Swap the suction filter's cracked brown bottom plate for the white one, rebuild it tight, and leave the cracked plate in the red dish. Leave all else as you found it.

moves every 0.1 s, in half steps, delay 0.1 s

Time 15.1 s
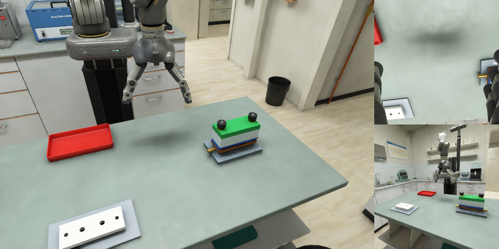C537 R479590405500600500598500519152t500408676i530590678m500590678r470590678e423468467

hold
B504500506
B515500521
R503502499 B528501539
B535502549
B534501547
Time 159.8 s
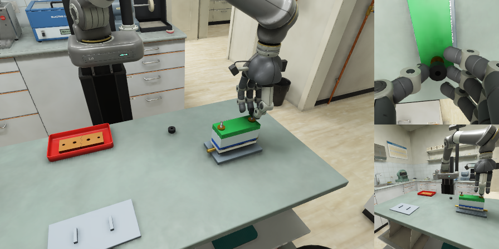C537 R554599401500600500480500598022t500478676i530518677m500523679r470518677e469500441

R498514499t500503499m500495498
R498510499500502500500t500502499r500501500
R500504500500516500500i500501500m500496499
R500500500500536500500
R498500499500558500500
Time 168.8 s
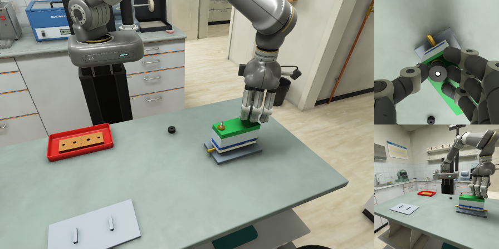C537 R554603402500600500468500405023t500478676i530517677m500524679r470519678e483501462

R500500500500606500500t500502499i500501500m500496499r500501500
R500500500500606500500t500502499
R500500500500608500500
R499500497500608500500
R499500497500598500500t500504499i500499500m500495499
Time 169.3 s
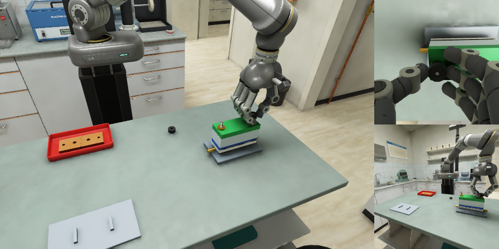C537 R555603402501600500402501479023t500477676i530519678m500523679r470520678e488504468

R500500500500586500500m500496499r500499500
R500500500500568500500t500501500m500498500r500499500
R500500500500548500500t500499500i500501500m500501500r500501500
R500500500500514500500t500497500i500503500m500502500r500503500
R500500500500478500500t500496500i500505500m500503500r500504500
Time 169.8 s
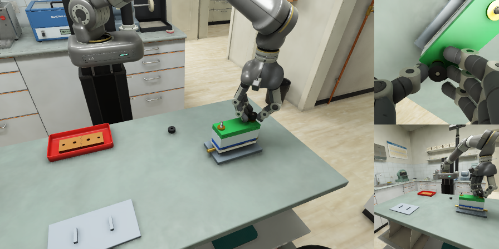C537 R555603401500600500414501551024t500477676i530518678m500524679r470520678e491507473

R500500500500448500500t500495500i500505500m500504500r500505500
R497500501500428500500t500494500i500507500m500505499r500506500
R497500501500410500500i500506500m500502499
R499500502500398500500
R500498500500394500500t500499500e488490481
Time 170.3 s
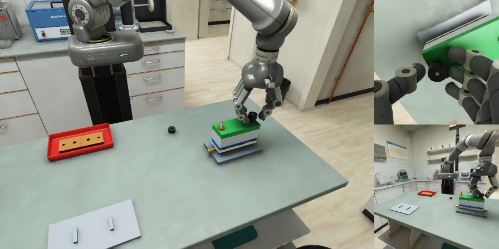C537 R555603402500600500400500500035t500470676i530526678m500529678r470527678e488505469

R500500500500394500500
R499500502500394500500
R497498501500392500500m500499500
R497498501500392500500
R499500502500394500500
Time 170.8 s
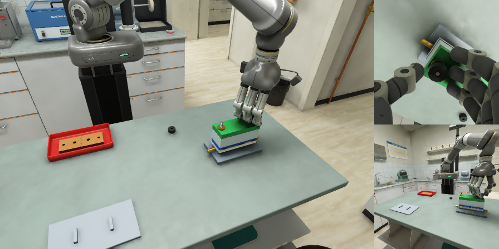C537 R554603402500600500449500414036t500469676i530528678m500529678r470528678e484501464

R499500502500394500500
R498500499500394500500
R497500498500392500500
R498498499500392500500
R498498499500394500500
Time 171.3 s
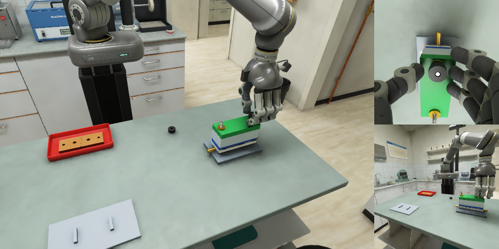C537 R554603402500600500548500412035t500469676i530528678m500528678r470528678e479499457

R498500499500394500500
R498500499502396501500
R499500497502396501500
R501500498500398500500
R500500500500398500500
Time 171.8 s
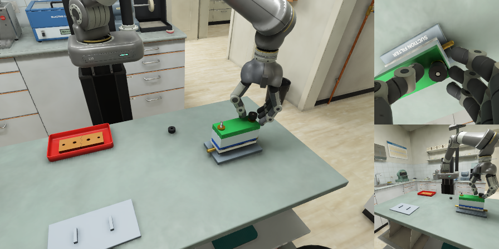C537 R554603402500600500600500495035t500469676i530528678m500528678r470528678e475499450

R498500499500398500500
R499500497500398500500
R501500498500398500500
R503500499500398500500
R500500500500402500500
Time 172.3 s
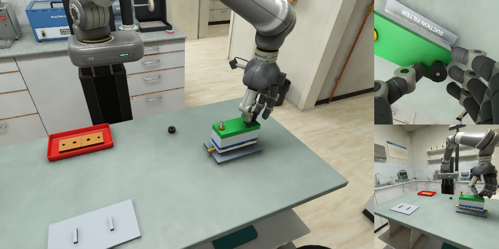C537 R554603401500600500560500580035t500469676i530528678m500528678r470528678e472500445

R500500500500412500500
R500500500500426500500t500506499i500496500m500495500r500496500
R500500500500444500500
R500500500500464500500t500506500i500496500m500495500r500496500
R500500500500484500500t500505500i500496500m500499500r500496500
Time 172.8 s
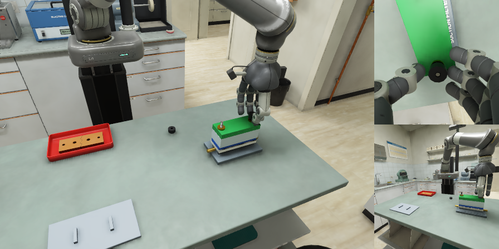C537 R554603401500600500486500599029t500473676i530526678m500525678r470525678e470502441

Ri500496500r500496500
Rt500505499i500498500m500496499r500498500
Rt500513495i500495498m500491497r500495498
R500500500500508500500t500518492i500493497m500488496r500493497
R499498502500524500500t500515494i500494498m500489497r500494498
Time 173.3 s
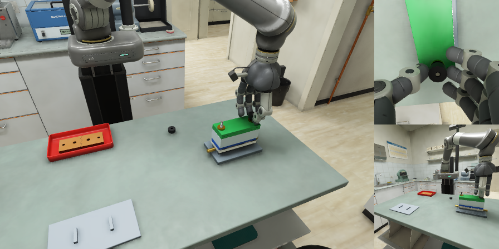C537 R554603401500600500479500598023t500478676i530521678m500524678r470521677e469502441

R499498502500544500500i500495499m500487497r500495499
R498498503500566500500t500512496i500498500r500498500
R498498503500582500500t500511496
R498498503500594500500t500509497i500501501m500489497r500501501
R498498503500602500500t500507498i500502501m500491498r500503501
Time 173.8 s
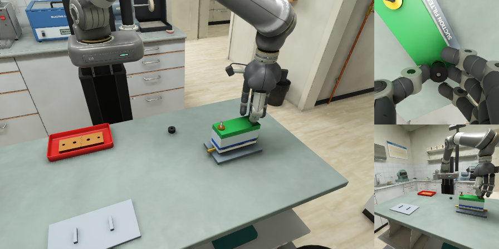C537 R554603401500600500528500596021t500480675i530514675m500524679r470514675e471501443

R500498504500602500500t500505498i500503501
R501498503500602500500t500504499i500503501m500492498r500503501
R501500503500602500500t500503499i500503501m500493498r500503501e516494528
R499500502500602500500m500493498
R499498502499602502500
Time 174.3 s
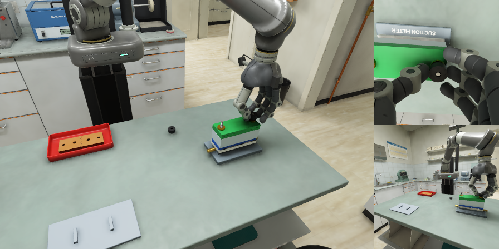C537 R554603402500600501595500531022t500478676i530518677m500524679r470518677e474499448

R500500500499602502500
R501500503500606500500t500505498m500492498
R501500503500608500500
R500500500500608500500
R500500500500606500500
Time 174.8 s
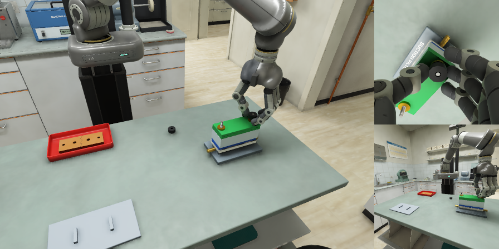C537 R554603402500600500577500436022t500478676i530518677m500524679r470519677e478499455

R500500500500606500500t500506498i500499500r500499500
R500500500500608500500m500492498
R500500500500608500500
R500500500500606500500
R500500500500606500500
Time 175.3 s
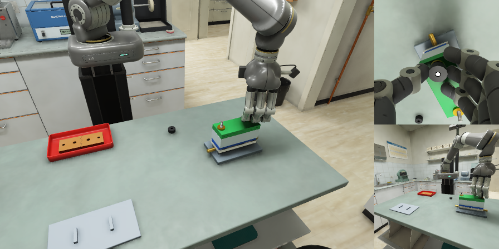C537 R554603402500600500484500401022t500478676i530518677m500524679r470518677e482500461

R500500500500608500500
R501500498500608500500t500505499i500501500
R501500498500608500500r500501500
R498500499500606500500
R498500499500606500500m500493498
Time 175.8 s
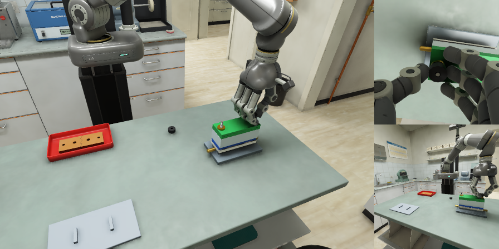C537 R555603402500600500407500463022t500478676i530518677m500524679r470518677e487504467

R498500499500596500500t500504498
R500500500500582500500t500503499m500495499
R500500500500564500500t500501500m500498500
R500500500500542500500t500499500i500501500m500501500r500501500
R500500500500506500500t500498500i500502500m500502500r500502500
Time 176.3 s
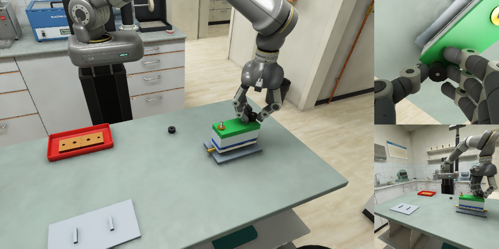C537 R555603401500600500411500545023t500477676i530519677m500524679r470519677e491507472

R500500500500472500500t500497500i500504500m500503500r500504500
R500500500500444500500t500495500i500505500m500504500r500505500
R497500501500424500500t500494500i500507501m500504500r500506501
R497500501500408500500m500502499r500505501
R499498502500398500500i500504501r500504501e488488484
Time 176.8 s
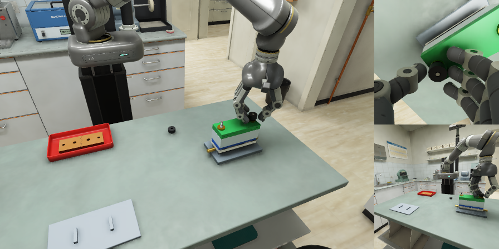C537 R555603402500600500401500515032t500472676i530524677m500528679r470524677e489506470

R500498500500394500500
R499500502500392500500
R499500502500392500500i500501500
R497498501500394500500
R498500499500394500500
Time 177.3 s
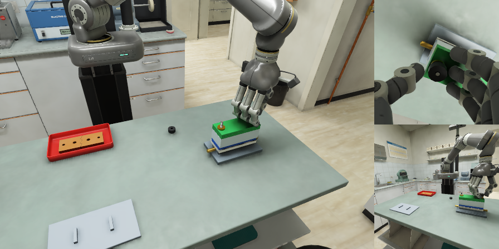C537 R554603402500600500435500424035t500470676i530527678m500528678r470527678e485502465

R500500500500392500500
R498498499500392500500
R497498501500394500500
R497500501500394500500
R498500499500394500500
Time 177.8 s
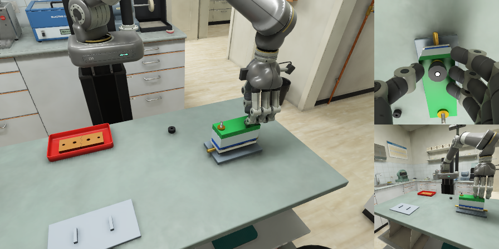C537 R554603402500600500533500405035t500470676i530528678m500528678r470527678e480499458

R498500499502394501500
R498500499502394501500
R499500497500396500500
R499498497500396500500
R500498500500398500500
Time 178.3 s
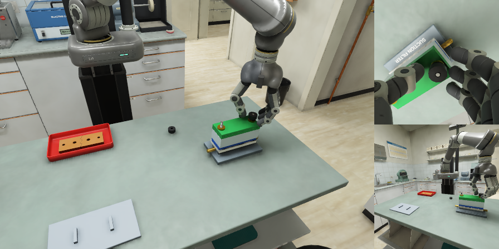C537 R554603402500600500598500478035t500470676i530528678m500528678r470527678e476499451

R500500500500398500500
R499500497500398500500
R501500498500398500500
R501500498500398500500
R500500500500398500500
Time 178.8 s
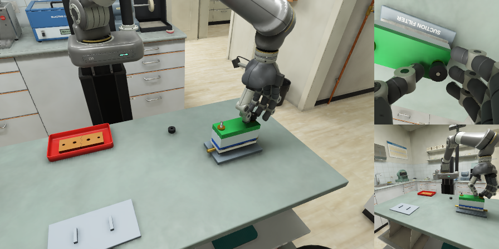C537 R554603401500600500572500570035t500470676i530528678m500528678r470527678e472500446

R500500500500404500500
R500500500500412500500t500502500i500499500m500499500r500499500
R502500501500430500500t500506500i500495500m500495500r500495500
R502500501500448500500
R500500500500468500500t500506500i500495500m500495500r500495500
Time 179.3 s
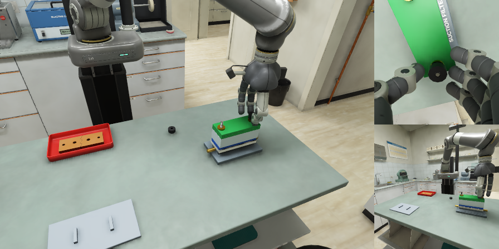C537 R554603401500600500494500600033t500471676i530527678m500527678r470526678e470501441

R500500500500488500500t500504500i500495500m500495500r500496500
R498500499500498500500t500504498i500498499m500498499r500498499
Rt500510496i500496498m500495498r500496498
Rt500516494i500494498m500492497r500493498
Rt500513495r500495498
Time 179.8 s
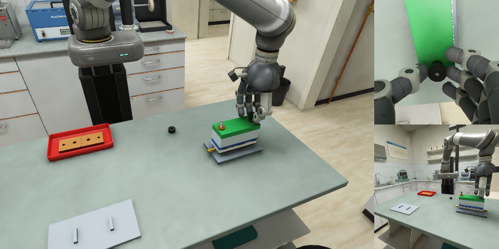C537 R554603401500600500479500598024t500477676i530520677m500524678r470520677e469502440

R499498502500504500500t500513495i500496499m500490497r500496499
R499498502500520500500t500511495m500490497
R498498503500538500500t500511496m500489497
R498498503500560500500t500509497m500490497
R498498503500578500500m500490498r500500501
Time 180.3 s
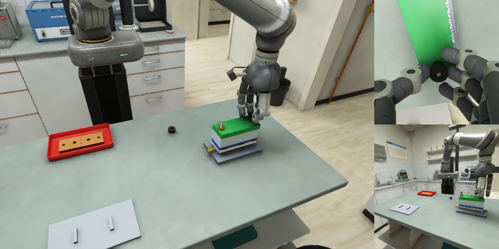C537 R554603401500600500494500600022t500479675i530515676m500525678r470515676e470502441

R498498503500590500500t500508498i500500501r500501501
R498498503500600500500t500507498i500501501m500491498
R498500503500604500500r500501500
R498500503500602500500t500504498i500502500m500494498r500502500
R501500503500602500500t500503499i500503501m500495499r500503501
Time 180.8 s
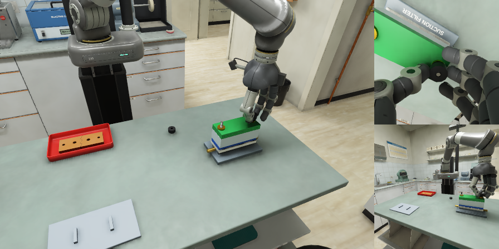C537 R554603401500600500573500569022t500479675i530516677m500524678r470516676e472500445

R501500503500602500500t500502499r500503501
R501498503500602500500t500503499m500494499e516496528
R499500502500602500500t500505498m500493498r500501500
R499500502500604500500i500500499r500499500
R499500502500606500500t500506498i500499499
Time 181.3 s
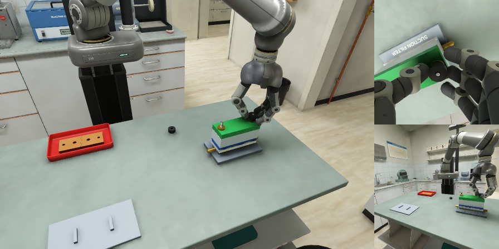C537 R554603402500600500597500478023t500477676i530518678m500524678r470519677e476499452

R502500501500606500500m500493498
R502500501500608500500t500507498i500499500m500492498r500499500
R502500501500608500500
R500500500500606500500
R500500500500608500500t500506498
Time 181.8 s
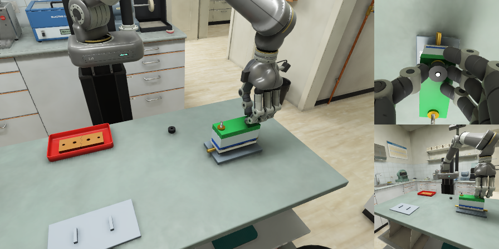C537 R554603402500600500531500405023t500478675i530517677m500524678r470517677e480500458

R501500498500608500500m500493498
R501500498500606500500t500504499i500501500m500494498
R501500498500606500500r500501500
R501500498500608500500m500493498
R501500498500608500500
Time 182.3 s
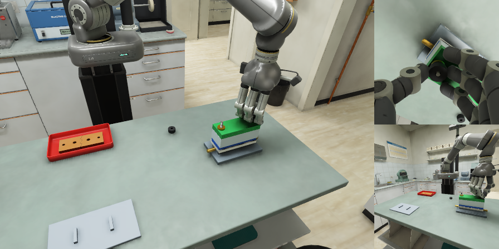C537 R555603402500600500434500425023t500478676i530518677m500524678r470517677e485502464

R498500499500606500500
R498500499500606500500
R498500499500600500500
R498500499500588500500m500494498e518518524
R498500499500570500500t500502499m500497499
